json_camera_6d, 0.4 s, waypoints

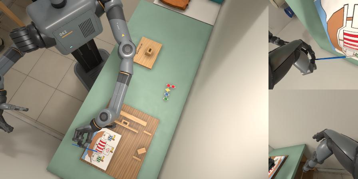R -584 150 722, 74 57 37, -53 82 -22, 96, tips 17 -13 122, 29 106 124, 6 107 125, -18 107 121. L -276 291 730, -34 92 -19, 83 20 -52, 0, tips 17 -38 107, 24 -50 109, 6 -44 69, -13 -41 61. Camera 1654, 1 -26 -97
{"right": {"position": [-0.584, 0.150, 0.722], "rotation": [0.427, 0.031, -0.904, -0.527, 0.821, -0.220], "gripper": 0.096, "thumb": [0.017, -0.013, 0.122], "index": [0.029, 0.106, 0.124], "middle": [0.006, 0.107, 0.125], "ring": [-0.018, 0.107, 0.121]}, "left": {"position": [-0.276, 0.291, 0.730], "rotation": [0.437, 0.335, 0.835, 0.831, 0.204, -0.517], "gripper": 0.000, "thumb": [0.017, -0.038, 0.107], "index": [0.024, -0.050, 0.109], "middle": [0.006, -0.044, 0.069], "ring": [-0.013, -0.041, 0.061]}}

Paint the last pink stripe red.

{"right": {"position": [-0.584, 0.150, 0.722], "rotation": [0.426, 0.031, -0.904, -0.527, 0.820, -0.221], "gripper": 0.096, "thumb": [0.017, -0.013, 0.122], "index": [0.029, 0.106, 0.124], "middle": [0.006, 0.107, 0.125], "ring": [-0.018, 0.107, 0.121]}, "left": {"position": [-0.281, 0.291, 0.740], "rotation": [0.437, 0.334, 0.835, 0.831, 0.205, -0.517], "gripper": 0.000, "thumb": [0.018, -0.041, 0.106], "index": [0.024, -0.046, 0.106], "middle": [0.006, -0.044, 0.069], "ring": [-0.013, -0.041, 0.062]}}
